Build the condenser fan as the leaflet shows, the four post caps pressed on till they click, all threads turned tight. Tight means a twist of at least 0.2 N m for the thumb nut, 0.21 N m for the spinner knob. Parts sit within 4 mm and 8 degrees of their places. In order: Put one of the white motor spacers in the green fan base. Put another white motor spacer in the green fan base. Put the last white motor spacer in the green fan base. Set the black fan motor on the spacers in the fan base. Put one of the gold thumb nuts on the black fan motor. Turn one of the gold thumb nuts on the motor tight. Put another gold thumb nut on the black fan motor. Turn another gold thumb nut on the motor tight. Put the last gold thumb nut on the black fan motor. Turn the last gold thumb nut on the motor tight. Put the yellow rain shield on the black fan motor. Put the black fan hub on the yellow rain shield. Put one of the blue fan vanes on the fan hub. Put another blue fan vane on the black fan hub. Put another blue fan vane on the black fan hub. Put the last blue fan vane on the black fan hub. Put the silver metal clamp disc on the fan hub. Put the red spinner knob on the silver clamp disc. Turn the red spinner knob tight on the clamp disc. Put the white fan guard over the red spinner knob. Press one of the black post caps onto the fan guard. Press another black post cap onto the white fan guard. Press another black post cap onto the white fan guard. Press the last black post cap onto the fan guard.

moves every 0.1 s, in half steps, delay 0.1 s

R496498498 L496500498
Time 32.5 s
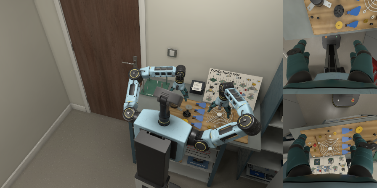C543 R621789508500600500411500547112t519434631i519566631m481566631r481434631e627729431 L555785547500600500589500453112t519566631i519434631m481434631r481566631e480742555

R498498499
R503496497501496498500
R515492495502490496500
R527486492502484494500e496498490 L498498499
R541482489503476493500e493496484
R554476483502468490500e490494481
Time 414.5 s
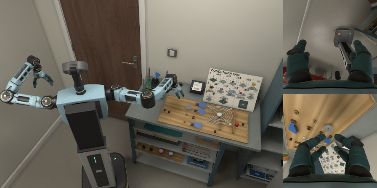C543 R570818577541591509484498599021t519482631i519519631m481518631r481482631e500760513 L295784593500600500599500517112t519566631i519434631m481434631r481566631e259764534

R567538378497548503500e499512493
R567542378498548504500
R566550380498544504500
R565558382499542502500
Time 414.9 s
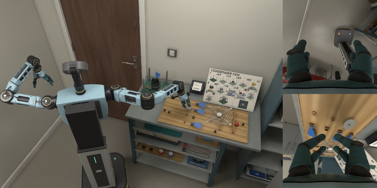C543 R581825557539592497511498599021t519482631i519519631m481518631r481482631e500763512 L295784593500600500599500517112t519566631i519434631m481434631r481566631e259764534

R561570389497538501500
R553580401497534501500
R538580429497526501500
R524570458498518499500e516542519
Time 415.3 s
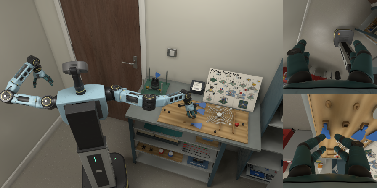C543 R590838540536593489531499595021t519482631i519519631m481518631r481482631e503769516 L295784592500600500599500517112t519566631i519434631m481434631r481566631e259764534

R509546482
hold
hold
R498500499
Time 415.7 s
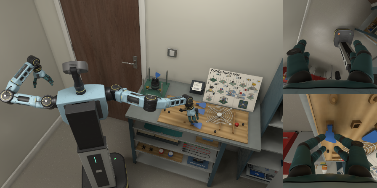C543 R592844537536593487535500594021t519482631i519519631m481518631r481482631e504772517 L295784593500600500599500517112t519566631i519434631m481434631r481566631e259764534

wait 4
R499500502
hold
hold
hold
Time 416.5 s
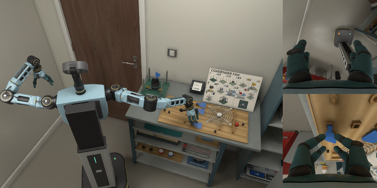C543 R592844538536592487535500594021t519482631i519519631m481518631r481482631e504772517 L295784593500600500599500517112t519566631i519434631m481434631r481566631e259764534

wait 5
R498512499502500501500
R496526500
R496538500
R497540501
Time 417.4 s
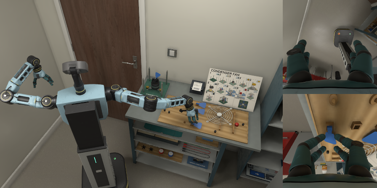C543 R592847538535593488535499594021t519482631i519519631m481518631r481482631e504774517 L295784593500600500599500517112t519566631i519434631m481434631r481566631e259764534

R498534499
R498526499
hold
hold
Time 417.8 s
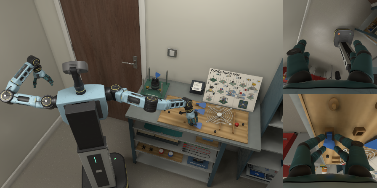C543 R591852538535593488535499594021t519482631i519519631m481518631r481482631e505776518 L295784593500600500599500517112t519566631i519434631m481434631r481566631e259764534

hold
Rt500505500i500495500m500495500r500505500
hold
Rt500505500i500495500m500495500r500505500
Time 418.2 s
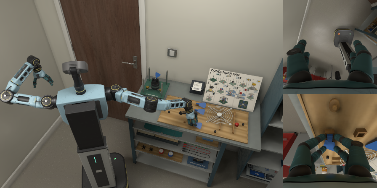C543 R591853538535593488535499594016t519484631i519516631m481516631r481485631e505776518 L295784593500600500599500517112t519566631i519434631m481434631r481566631e259764534

Rt500500499i500499500m500499500r500505500
Rr500505500
Rr500505500
Rr500505500
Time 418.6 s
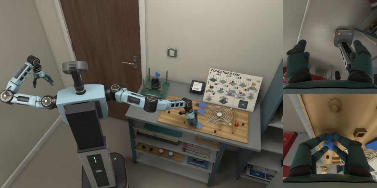C543 R591853538535593488535499594016t519484631i519516632m481515631r481490631e505776518 L295784593500600500599500517112t519566631i519434631m481434631r481566631e259764534

Rt500499501r500505500
Ri500497499m500498499r500501499
Rt500505498i500490496m500490496r500507496
hold
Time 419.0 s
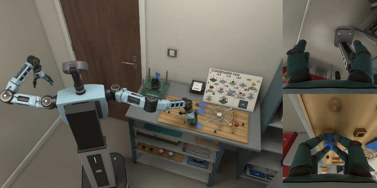C543 R591853538535593488535499594015t519484631i519514631m481514631r481494630e505776518 L295784593500600500599500517112t519566631i519434631m481434631r481566631e259764534

Rt500506498i500491497r500506497
hold
R499500497t500505499i500493498m500491497r500504499
Rt500506498i500491497m500490496r500504498
Rt500507498i500490496m500488496r500505498
Rt500508497i500489495m500487495r500506497
R499498497i500488495m500486495r500507497
R499494497t500509497i500487495m500485494r500508496
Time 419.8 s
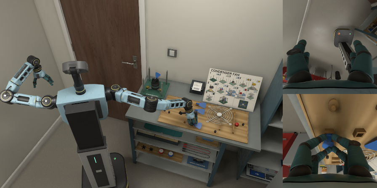C543 R591852538536593488534499594010t519486630i519511630m481512630r481500628e505776519 L295784593500600500599500517112t519566631i519434631m481434631r481566631e259764534

R499488497t500510496i500486494m500484493r500509495
R500480496m500483493
R499472497t500509497i500488495m500486494r500507496
R497470497t500502499i500496498m500496498r500499500
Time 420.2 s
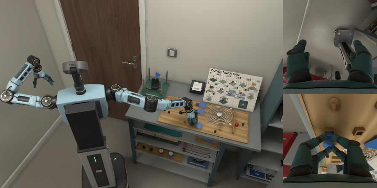C543 R592850538535593488535499594009t519486630i519511630m481510630r481499628e504775518 L295784593500600500599500517112t519566631i519434631m481434631r481566631e259764534

R498464499t500501500i500498499m500498499r500498501
R498460499
R500458500
R498464499t500503499r500501500
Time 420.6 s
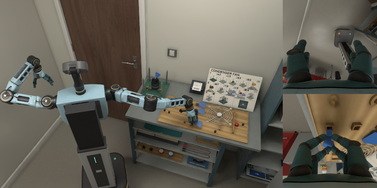C543 R591844538535593488535499594011t519485631i519512631m481510630r481496629e504772517 L295784593500600500599500517112t519566631i519434631m481434631r481566631e259764534

R498472499
hold
hold
hold
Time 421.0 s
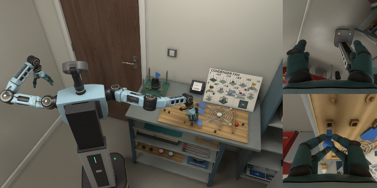C543 R591841538535593488535499594011t519485631i519512631m481510630r481496630e503770516 L295784593500600500599500517112t519566631i519434631m481434631r481566631e259764534

hold
R492484510500494500500
R482468523500486500500e493488486
R466454547500474500500e484480476
R451448568502462501500
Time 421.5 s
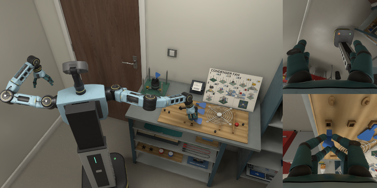C543 R589837541536593490529499596011t519485631i519512631m481510630r481496630e502768514 L295784593500600500599500517112t519566631i519434631m481434631r481566631e259764534

R440448584501452503500t500503499i500495499m500497499r500503499
R434450592501444503500t500504499i500494498m500496498r500504498
R434456594500438504500t500505499i500493498m500495498r500505498
R433460596500434504500i500492497m500494498e490492487
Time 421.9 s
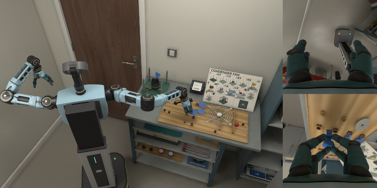C543 R579829556537593501500499600010t519486631i519512631m481509630r481496629e499764510 L295784593500600500599500517112t519566631i519434631m481434631r481566631e259764534

R434462592500432504500t500506498i500491496m500493497r500506497e493498491
R437464591500430504500e496502494
R438466589500428504500i500490496m500493497r500507497e502506501
R438466587500428504500i500491497e505508504
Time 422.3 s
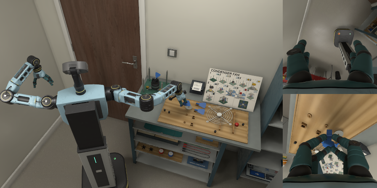C543 R569823571532594514462500592010t519486631i519512631m481509630r481497629e498763509 L295784593500600500599500517112t519566631i519434631m481434631r481566631e259764534

R440468588500426504500e512510513
R441468586500426504500e516510519
R444470585498426504500e521510528
R443470582498426504500
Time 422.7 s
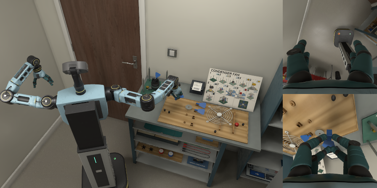C543 R559818586522595524428499569010t519486631i519512631m481509630r481497629e500764512 L295784593500600500599500517112t519566631i519434631m481434631r481566631e259764534

R442470584498424504500
R444470583498424504500m500494498r500505498
R444470583498424504500i500490496m500493497r500506497
R445470581497426503500e530510560
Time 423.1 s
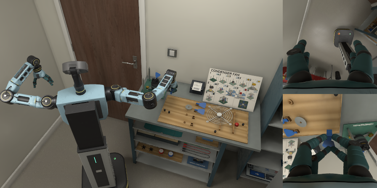C543 R549813600508595529405498532010t519486631i519512631m481509630r481497630e504765519 L295784593500600500599500517112t519566631i519434631m481434631r481566631e259764534

R444470583497426501500t500504499i500493498m500496499r500504499e529510566
R444470585497426501500t500502499i500495498m500498499r500502499e528510574
R444470585497426501500e526510580
R441470586497426501500t500503499i500495498r500502499e523508587
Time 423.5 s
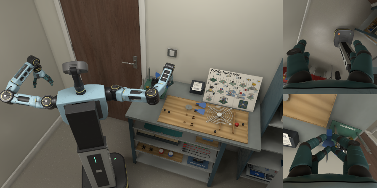C543 R540808614495596528401498490010t519485631i519512631m481510630r481496630e509767531 L295784593500600500599500517112t519566631i519434631m481434631r481566631e259764534

R439472585498426499500m500497499e519512590
R438476587498428499500
R437478591498428499500
R436484593498430499500
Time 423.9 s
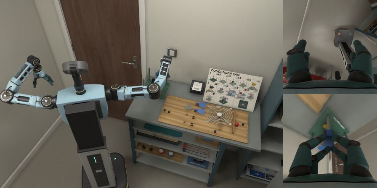C543 R530804628484596522413497450010t519485631i519512631m481510630r481496630e512769547 L295784593500600500599500517112t519566631i519434631m481434631r481566631e259764534

R434492594498432499500
R433504596499434497500t500504499i500494498m500496499r500504499
R434522594499436497500t500505498i500493497m500495498r500505498
R435542590499438497500t500506498i500492497m500494497
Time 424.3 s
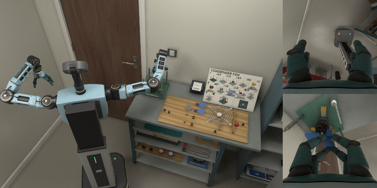C543 R519804644478597513439497421010t519486631i519512631m481509630r481496630e510772567 L295785593500600500599500517112t519566631i519434631m481434631r481566631e259764534

R446568575499442497500i500491497m500493497r500506497
R459588557500448496500t500506498i500490496m500492497r500507496
R476588533502460496500m500493497
R488574514501472498500
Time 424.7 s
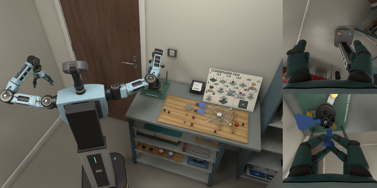C543 R511817655477597504466496406010t519486631i519512631m481509630r481497630e505777580 L295785593500600500599500517112t519566631i519434631m481434631r481566631e259764534

R497548503503484499500
hold
Rt500505498i500492497m500494498r500505498
R499500497t500503499i500495498m500497499r500502499
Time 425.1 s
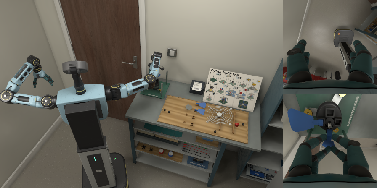C543 R511823656477597504473497404010t519486631i519512631m481509630r481497630e505778580 L295784593500600500599500517112t519566631i519434631m481434631r481566631e259764534

Ri500496498m500498499
Rr500502499
hold
hold
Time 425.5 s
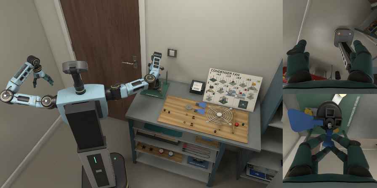C543 R511823656477597504473497404011t519486631i519512631m481510630r481496630e505778580 L295785593500600500599500517112t519566631i519434631m481434631r481566631e259764534

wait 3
R497502497502502501500
R497508497
R497510497503502503500
R497510497
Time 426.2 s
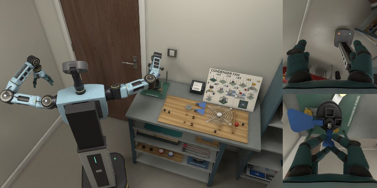C543 R511824656476597504472498404011t519486631i519512631m481510630r481496630e505778579 L295785593500600500599500517112t519566631i519434631m481434631r481566631e259764534

R497508497
R494506498
R494504500
R494502500
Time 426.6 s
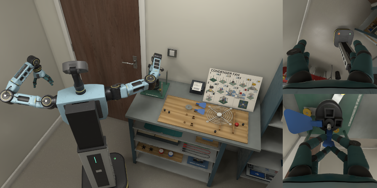C543 R510825656475597505472498404010t519486631i519512631m481510630r481496630e506778579 L295784593500600500599500517112t519566631i519434631m481434631r481566631e259764534

R499502497501500507500
R504502495505500515500
R509502495508500523500
R511502494510502528500
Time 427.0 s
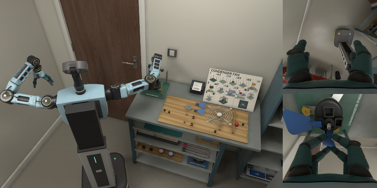C543 R510826656471595506472498404010t519486631i519512631m481510630r481496630e506779578 L295785593500600500599500517112t519566631i519434631m481434631r481566631e259764534

R511504494510502528500
R509504493509500525500
R506502496506500517500
hold
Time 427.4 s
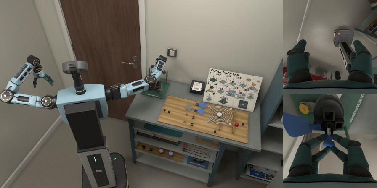C543 R512827655457589512472499404010t519486631i519512631m481510630r481496630e506779579 L295784593500600500599500517112t519566631i519434631m481434631r481566631e259764534

hold
hold
hold
hold
hold
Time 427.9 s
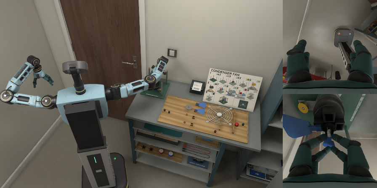C543 R512827655454588512472499404010t519486631i519512631m481510630r481496630e505780579 L295784593500600500599500517112t519566631i519434631m481434631r481566631e259764534

R498496495
hold
hold
hold
hold
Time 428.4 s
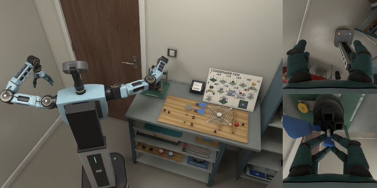C543 R512827655454588512472499404011t519486631i519512631m481510630r481496630e506779578 L295784593500600500599500517112t519566631i519434631m481434631r481566631e259764534

hold
R499502497t500504499i501493498m500495498r500504498
R499506497r500505498
Rt500501499i500498499m500498499r500502499
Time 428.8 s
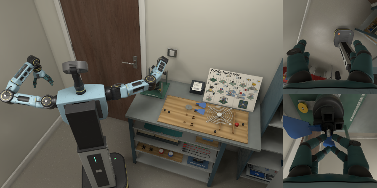C543 R512827655454588512472499404010t519486631i519512631m481509630r481496630e506779578 L295784593500600500599500517112t519566631i519434631m481434631r481566631e259764534

Rt500499500i500502500m500501500r500499500
Rt500497500i500504500m500504500r500496500
Rt500495500i500505500m500505500r500495500
hold
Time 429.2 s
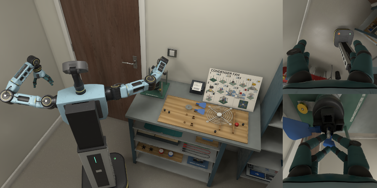C543 R512828655454588512472499404015t519484631i519514631m481511630r481494630e506780578 L295784593500600500599500517112t519566631i519434631m481434631r481566631e259764534

Rt500499500m500505501r500489501
Ri500502500m500504501r500490501
Rm500504501
hold
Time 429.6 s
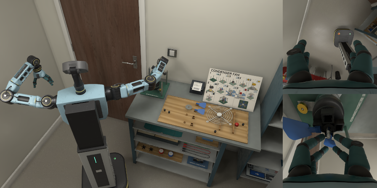C543 R512828655454588512472499404020t519481631i519518631m481516631r481485631e506780578 L295784593500600500599500517112t519566631i519434631m481434631r481566631e259764534

Rr500498500
hold
Rr500499500
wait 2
R500484494500496496500
R502470490497490490500
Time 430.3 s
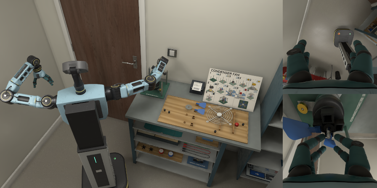C543 R512827655455588512472499404020t519482631i519518631m481518631r481482631e506779578 L295784593500600500599500517112t519566631i519434631m481434631r481566631e259764534

R503460482496472477500
R506460474495454465500
R508464469497438460500
R509466467499426461500
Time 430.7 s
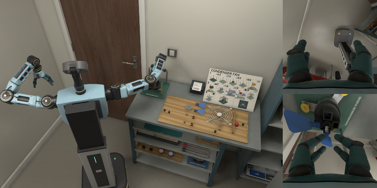C543 R513821652468595502493500400021t519482631i519518631m481518631r481482631e506778579 L295784593500600500599500517112t519566631i519434631m481434631r481566631e259764534

R511472463503418467500
R511474463505414472500
R511478461506412479500
R513480462507410483500
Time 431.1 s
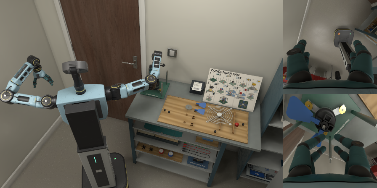C543 R516817646487599494540500408021t519482631i519518631m481518631r481482631e507776575 L295785593500600500599500517112t519566631i519434631m481434631r481566631e259764534

R513482464507410488500
R513484464507410492500
R513484464506410496500
R513484464505408498500
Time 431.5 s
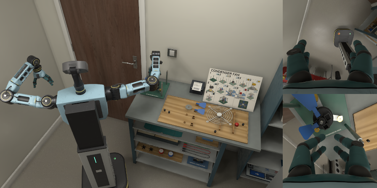C543 R518815640496600494580499440021t519482631i519518631m481518631r481482631e509774569 L295785593500600500599500517112t519566631i519434631m481434631r481566631e259764534

R512484466503408499500
R512484466500408500500
R512484466497408501500
R513484464495408502500e507498477
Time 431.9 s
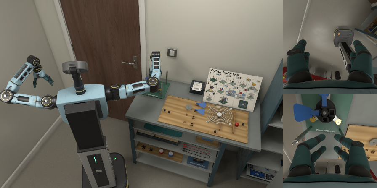C543 R520812635500600494599499488021t519482631i519518631m481518631r481482631e511772563 L295784593500600500599500517112t519566631i519434631m481434631r481566631e259764534

R513484464493408501500
R513484464492408499500
R513482464490410498500
R513482462487410495500
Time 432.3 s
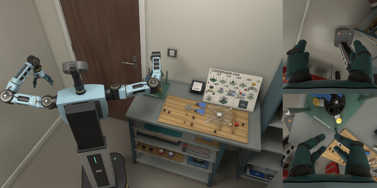C543 R523810629505599491592499540021t519482631i519518631m481518631r481482631e511771560 L295784593500600500599500517112t519566631i519434631m481434631r481566631e259764534

R511482461484412491500
R512482460482414486500
R513482458480418479500
R513482458480426475500
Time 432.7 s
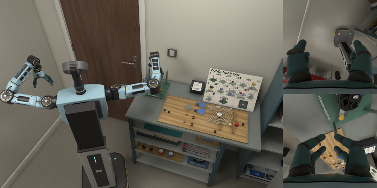C543 R525807623517598487561499579021t519482631i519518631m481518631r481482631e512769555 L295784593500600500599500517112t519566631i519434631m481434631r481566631e259764534

R511482461483440474500
R508486469486456477500
R504490480491474485500
hold
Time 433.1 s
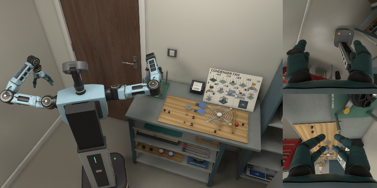C543 R527804618534593487536500593021t519482631i519518631m481518631r481482631e512767550 L295784593500600500599500517112t519566631i519434631m481434631r481566631e259764534

hold
hold
hold
hold
B499498500
